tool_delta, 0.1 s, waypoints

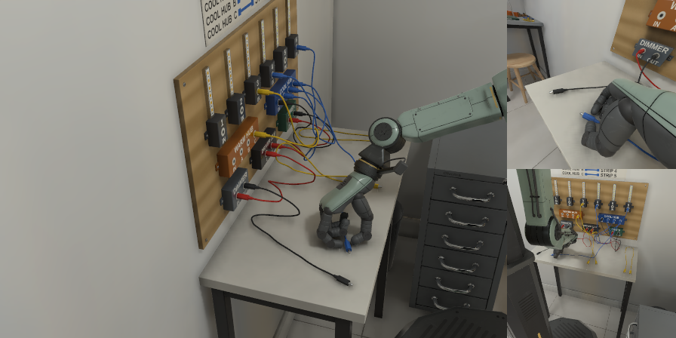R 161 780 902, 9 92 -39, -99 4 -13, 7, tips 22 38 129, 23 76 131, 8 52 90, -14 48 80. Base. Camera 780, -3 53 85, 100 6 0

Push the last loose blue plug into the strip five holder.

R498500503499500499493t501507497i502492496m500500497r500500497 B501500500
